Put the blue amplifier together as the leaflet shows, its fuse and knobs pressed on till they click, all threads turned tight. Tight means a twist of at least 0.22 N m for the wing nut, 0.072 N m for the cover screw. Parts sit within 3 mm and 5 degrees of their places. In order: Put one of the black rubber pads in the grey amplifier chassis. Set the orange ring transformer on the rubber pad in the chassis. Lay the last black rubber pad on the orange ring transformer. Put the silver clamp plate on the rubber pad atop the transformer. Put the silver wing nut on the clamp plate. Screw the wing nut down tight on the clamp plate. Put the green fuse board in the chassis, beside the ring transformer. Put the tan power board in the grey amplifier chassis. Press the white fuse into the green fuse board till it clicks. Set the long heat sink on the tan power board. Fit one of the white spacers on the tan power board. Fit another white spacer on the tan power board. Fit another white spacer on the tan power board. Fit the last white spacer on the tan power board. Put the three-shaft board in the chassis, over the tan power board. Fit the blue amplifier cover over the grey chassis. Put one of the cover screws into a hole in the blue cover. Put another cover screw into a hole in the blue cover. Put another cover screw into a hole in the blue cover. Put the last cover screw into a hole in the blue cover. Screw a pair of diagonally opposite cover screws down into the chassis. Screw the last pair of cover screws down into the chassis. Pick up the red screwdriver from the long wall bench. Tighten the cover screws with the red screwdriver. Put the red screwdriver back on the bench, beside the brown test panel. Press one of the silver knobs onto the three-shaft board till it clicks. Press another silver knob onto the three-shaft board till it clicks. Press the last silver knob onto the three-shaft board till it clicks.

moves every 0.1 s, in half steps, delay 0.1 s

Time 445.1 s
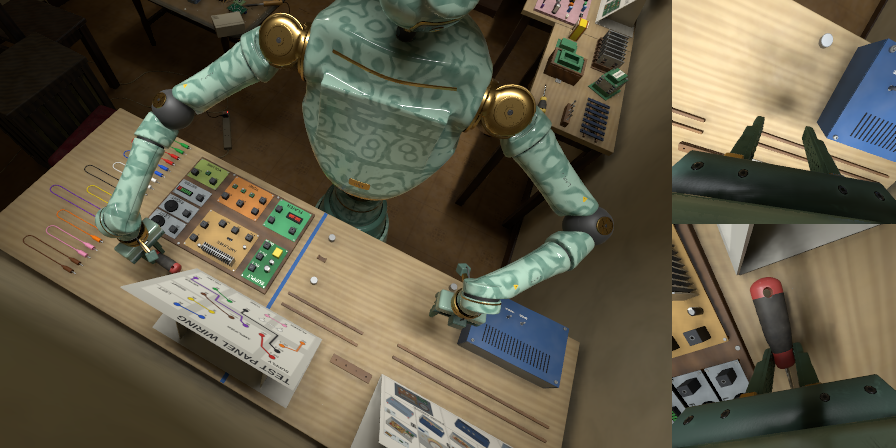C563 R393751340505600497448500415026e419668401 L593728296501600500595499469054e653659333

R500526498
R502518500
R500512502
R500510500
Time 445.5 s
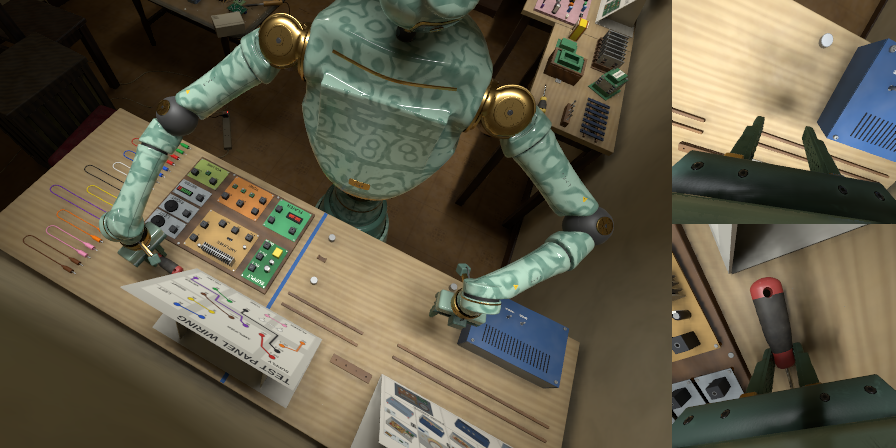C563 R394756340505600497448501415026e421670399 L593728296501600500595499469054e653659333

hold
R500502500
hold
R500502500498502500500
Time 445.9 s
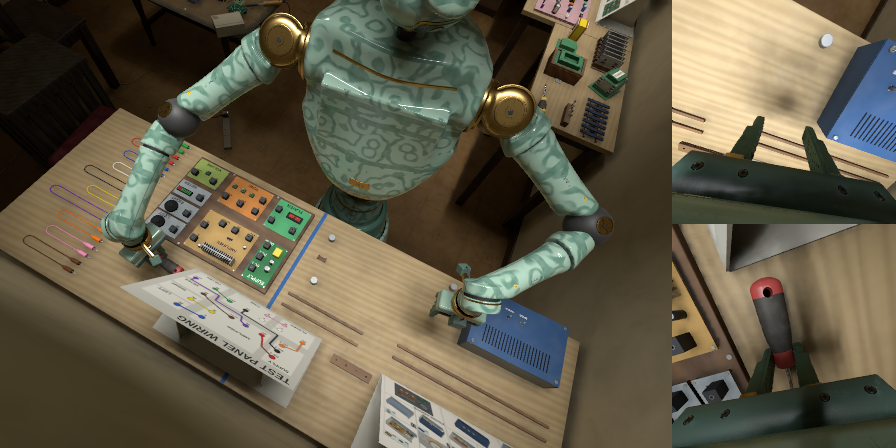C563 R394757340505600498448501415026e422670398 L593728296501600500595499469054e653659333

hold
hold
R500500500500500500515 L515500519500506500480
L532500540500512500500
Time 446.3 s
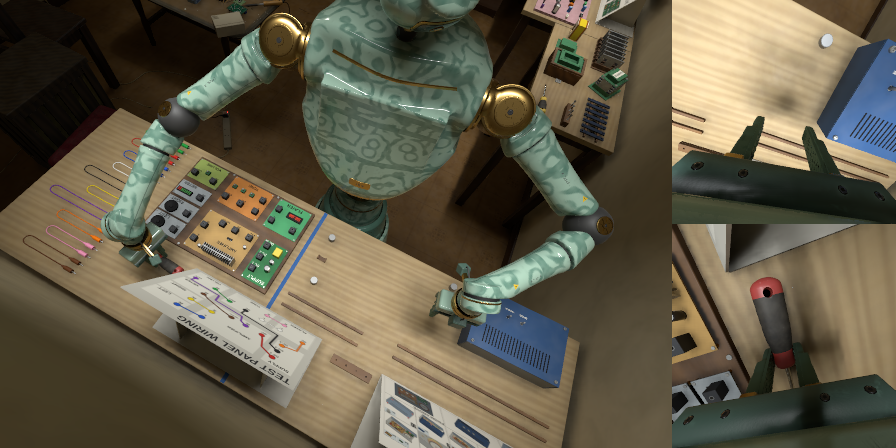C563 R393757340505600497447500415041e421670399 L594728298501600500594499467042e655658334

L549498559500518500500
R502498502 L561498573500522500500
L565502580500526500500
R500494502 L565510580500526500500
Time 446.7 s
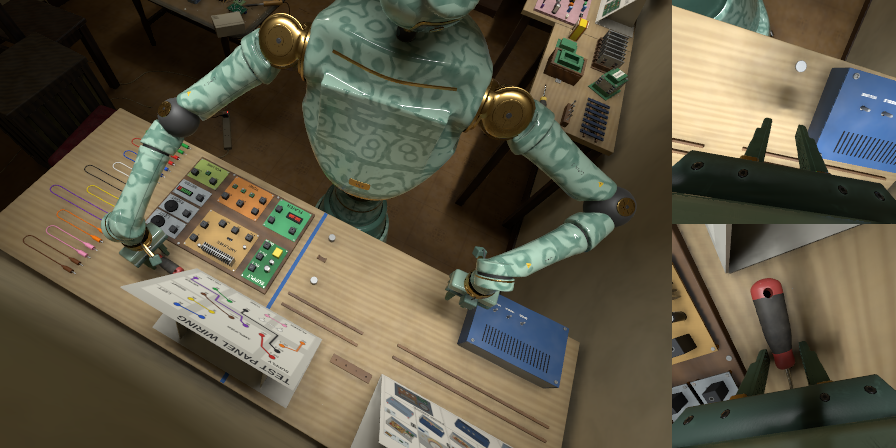C563 R394756340505600497447500415041e421670399 L606728312501600499588499453034e666648345

R500476502 L557532569502524500500
R502452500500496500500 L544554554502522500500
R510436502500476500500 L525574531
R524434502500452502500 L510580510500504500500
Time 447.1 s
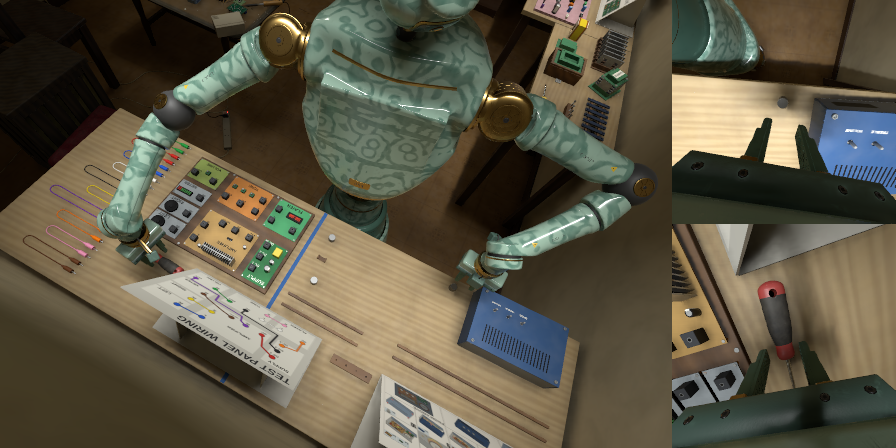C563 R394748340505600497454500411041e418666403 L616739324501600500580499440034e670644350

R542444505502436502500 L502568500
R558456508502426502500 L500550500
R568466508502422502500 L500526500
R572472508500422502500
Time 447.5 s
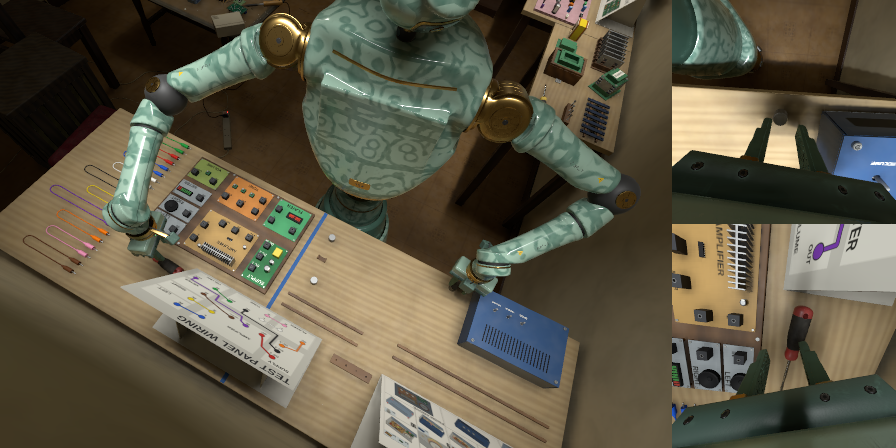C563 R406738341503600500503500400041e414662409 L616750324501600500580500440034e668652349

R574476509500424502500
R573478511500424500500
R574478509500422500500
R572478508500422502500
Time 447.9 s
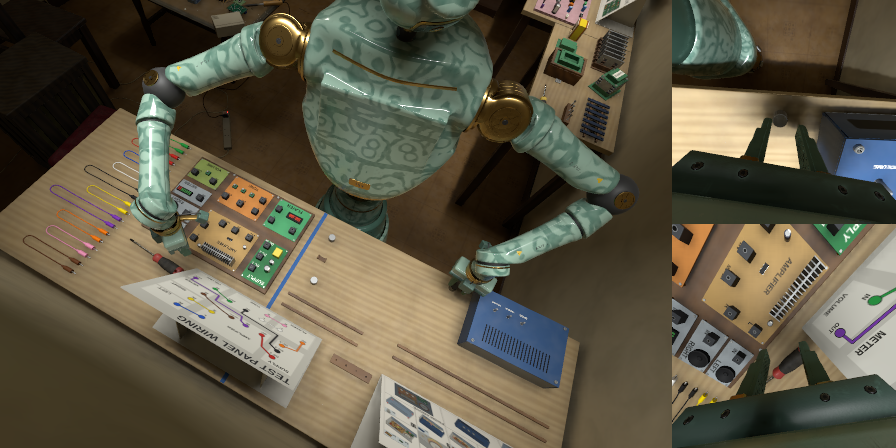C563 R421733343501600501557500418041e413660412 L616750324501600500580500440034e668652350

R572476506500424502500
R570476506500428502500
R560482506498438500500
R548486506498452500500
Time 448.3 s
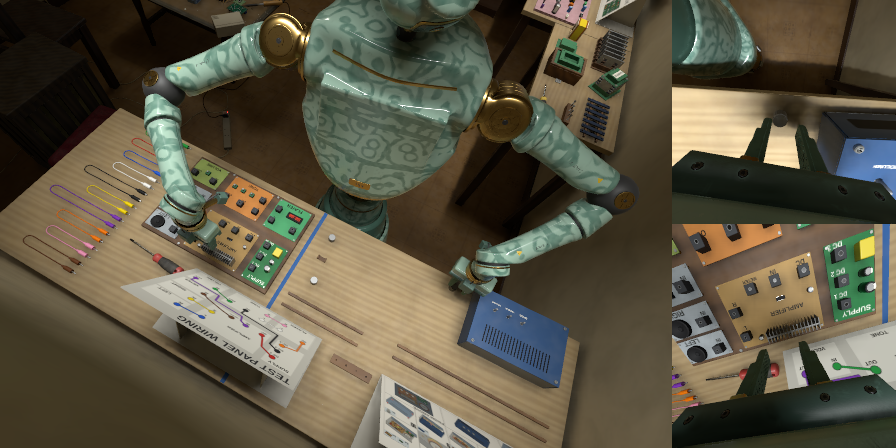C563 R435728344499600500590501457041e413660411 L616750324501600500580500440034e668652349

R526492504500472500500
hold
hold
R500500500
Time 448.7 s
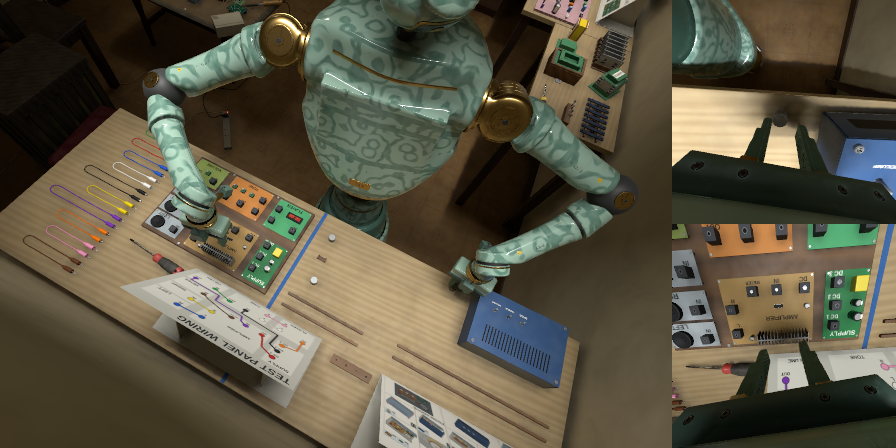C563 R439727345499600500595501469041e414661411 L616750324501600500580500440034e668652349

L500502502
L497510508
L494520511
L495524507
L497522504
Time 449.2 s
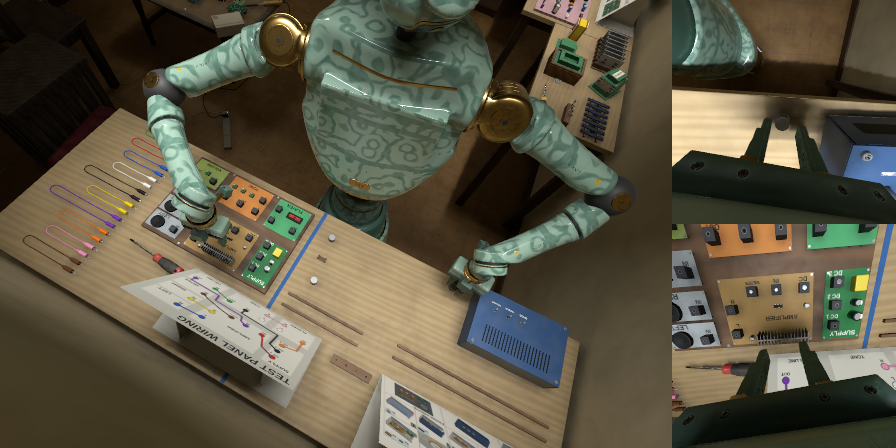C563 R439727345499600500595501469041e414661411 L615753325501600500580500440034e667654349

L500516502
L502512502
hold
hold
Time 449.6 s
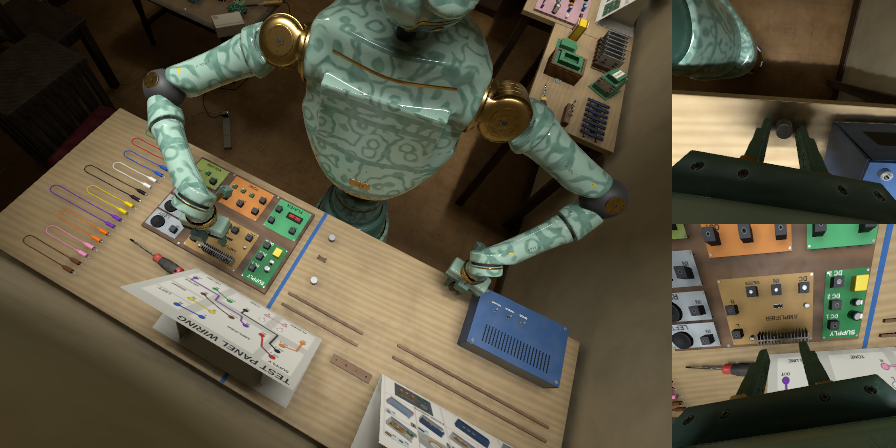C563 R439727345499600500595501469041e414661411 L615756326501600500580500440034e666656349

hold
L500500498500500500466
hold
hold
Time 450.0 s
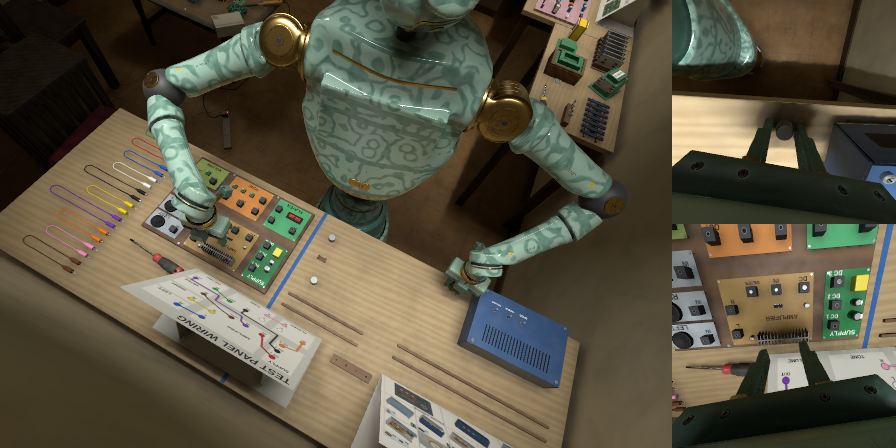C563 R439727345499600500595501469041e414661411 L615756325501600500580500440020e666656349

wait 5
L500494502
L500484502
L500466500
L500446500
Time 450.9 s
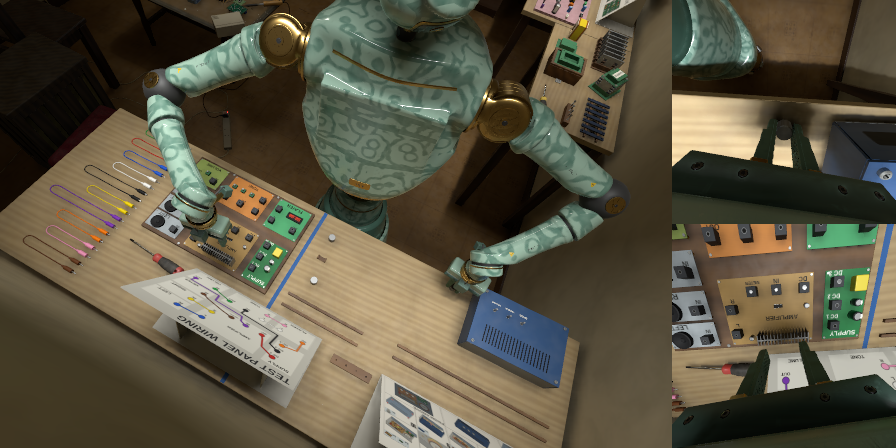C563 R439727345499600500595501469041e414661411 L615754326501600500580500440020e667654350

L504426499
L512410492
L528412478
L551430462
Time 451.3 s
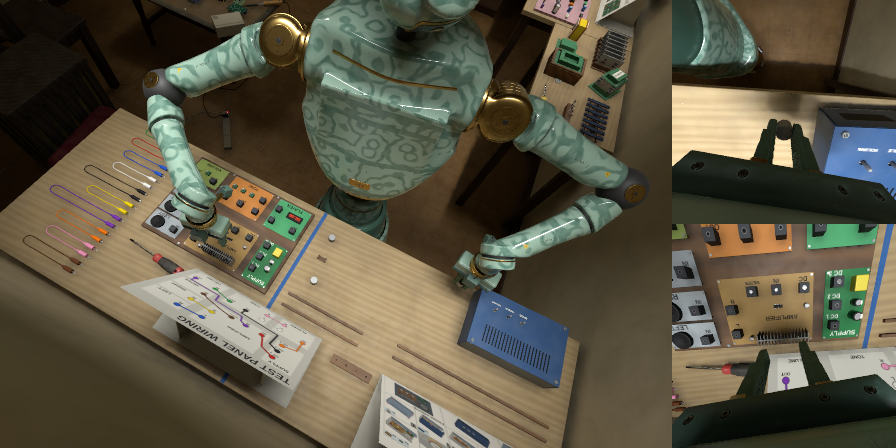C563 R439727345499600500595501469041e414661411 L617738324501600500580499440020e671641352

L570456447
L580480437
L584494433
L586498434498500500500
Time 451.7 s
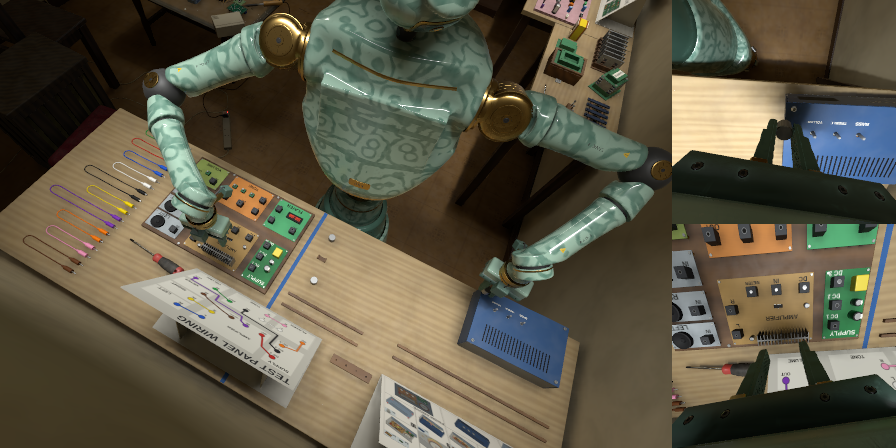C563 R439727345499600500595501469041e414661411 L632730313501600501580500440020e673632354

L582500437
L575500442
L561502452
L547508465
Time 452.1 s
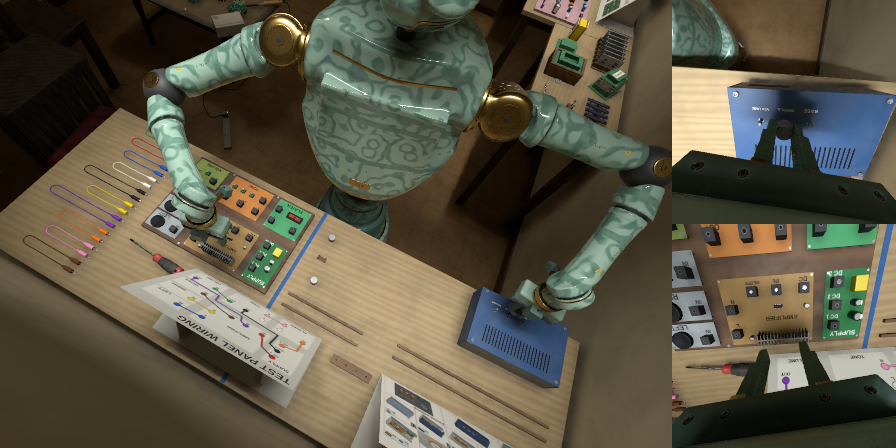C563 R439727345499600500595501469041e414661411 L648730299500600500580500440020e672634353

L530508479
hold
hold
L500500502
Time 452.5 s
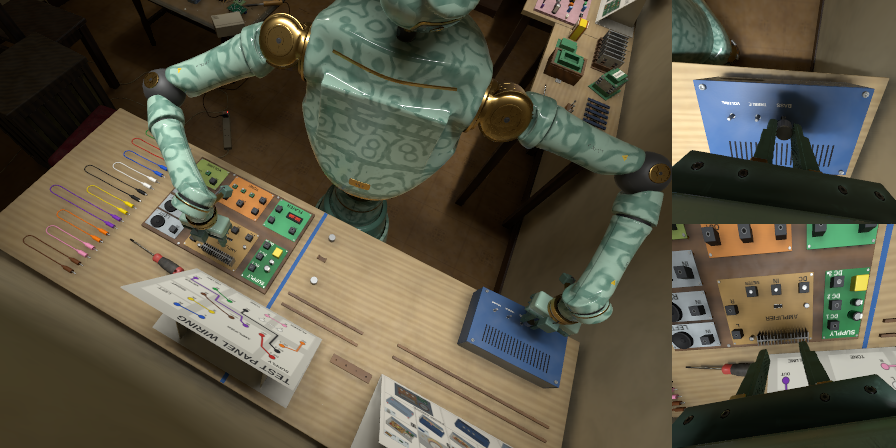C563 R439727345499600500595501469041e414661411 L654731295501600500580500440020e672635352

hold
hold
L500504502
L499508504
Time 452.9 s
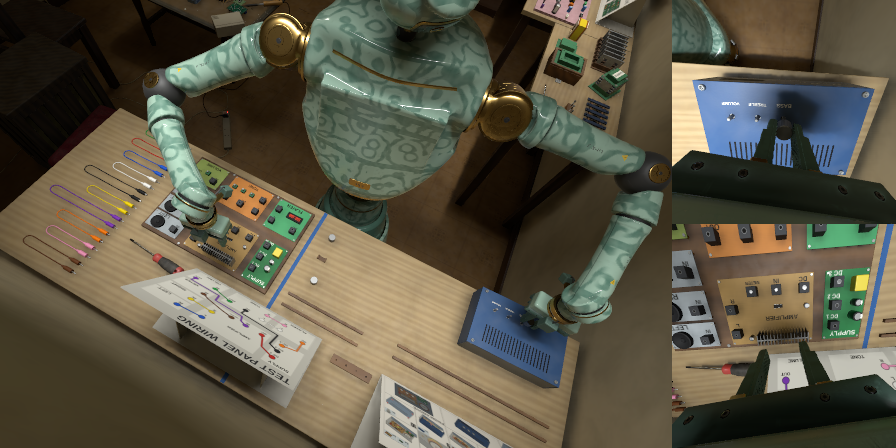C563 R439727345499600500595501469041e414661411 L654732296501600500580500440020e672636352

L500510502
L500510500
L498510500
L498508502
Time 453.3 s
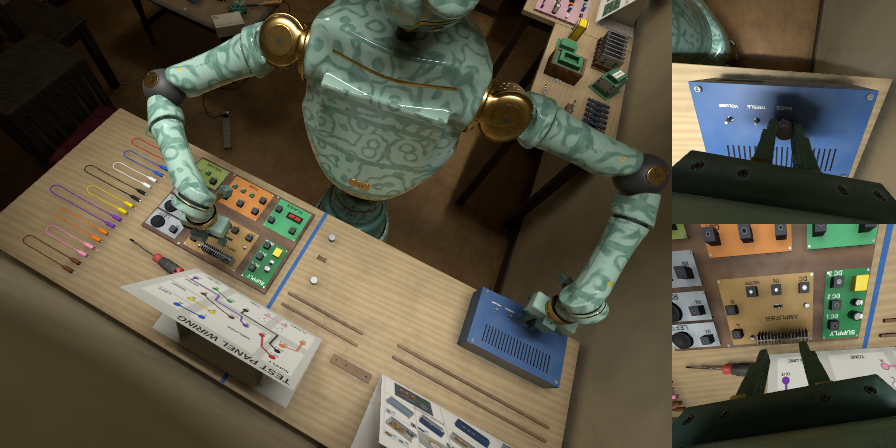C563 R439727345499600500595501469041e414661411 L653734296501600500580500440020e672637352

L500504502
L500506502
L500510502
L500512502
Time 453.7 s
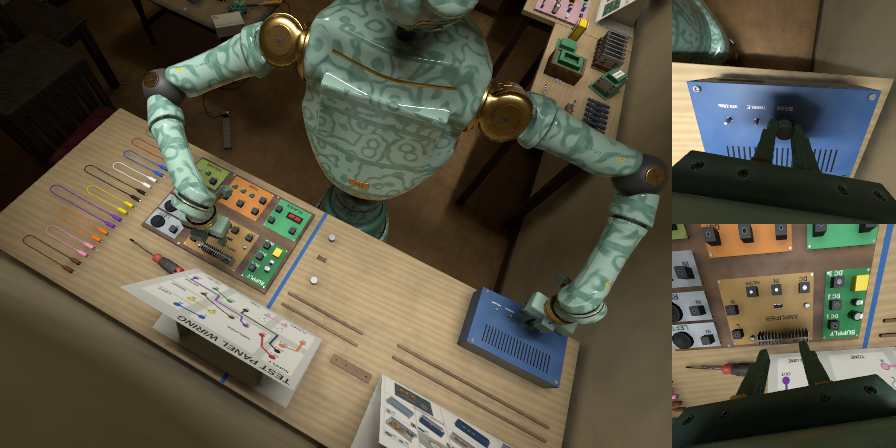C563 R439727345499600500595501469041e414661411 L653734296501600500580499440020e672637352

hold
hold
L502510502
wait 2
L502504502
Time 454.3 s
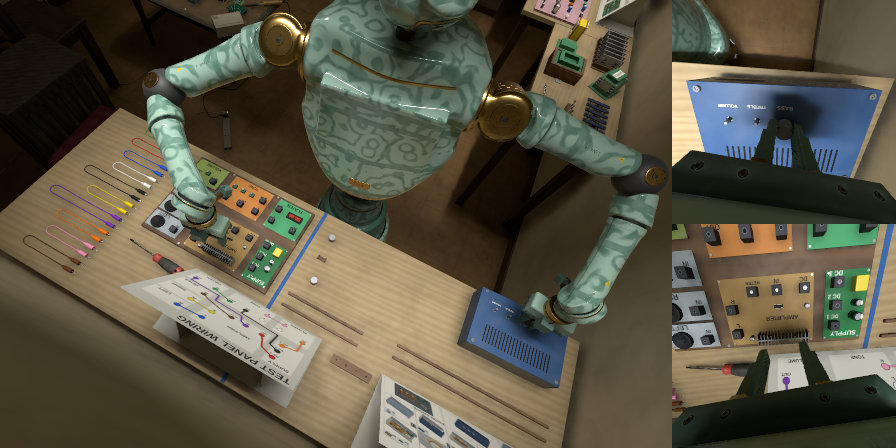C563 R439727345500600500595500469041e414661411 L653734296501600500580499440020e672637352

L502498502
L500496500
L498496498
L498500498
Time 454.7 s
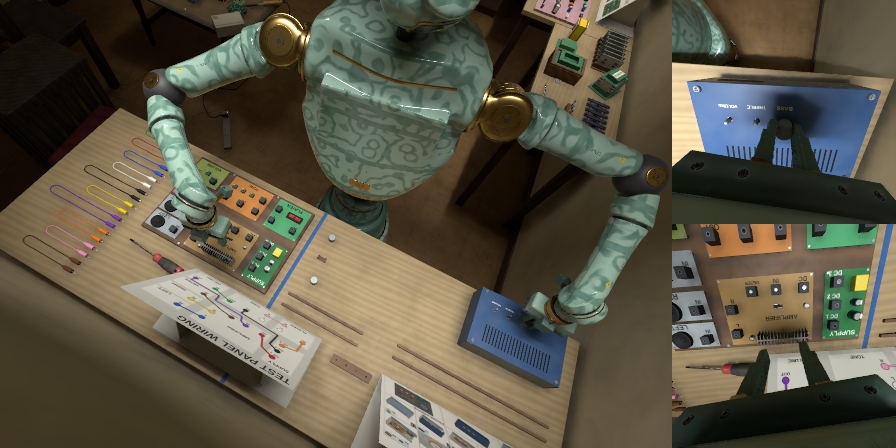C563 R439727345499600500595501469041e414661411 L653734296501600500580500440020e672637352

L498504500
L500506500
L500506500
L500508500
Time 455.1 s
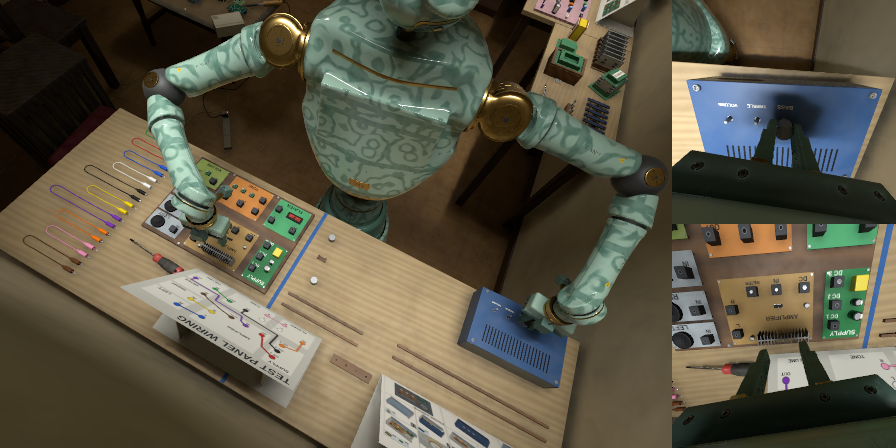C563 R439727345499600500595501469041e414661411 L653734295501600500580499440020e671638352

L500510500
hold
hold
L500504502
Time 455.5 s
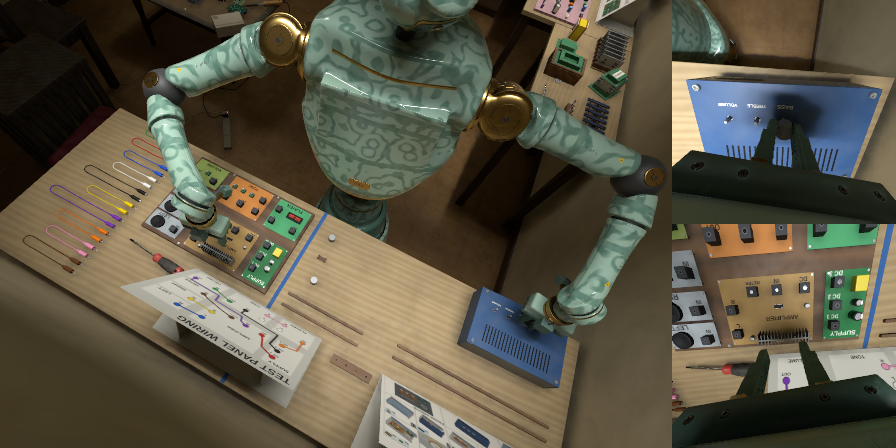C563 R439727345499600500595500469041e414661411 L653734295501600500580499440020e671638351

L500498502
L499496504
L499496506
L499500504
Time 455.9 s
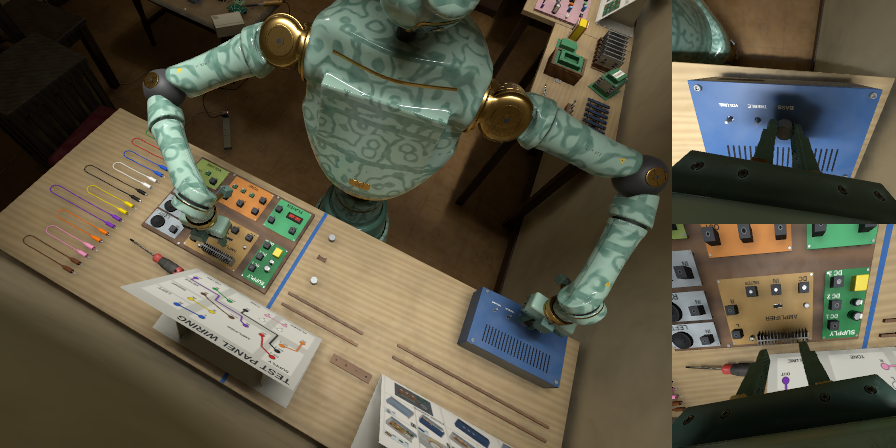C563 R439727345499600500595501469041e414661411 L653734296501600500580500440020e672637352

L500504502
L500506500
L500506500
L500508500
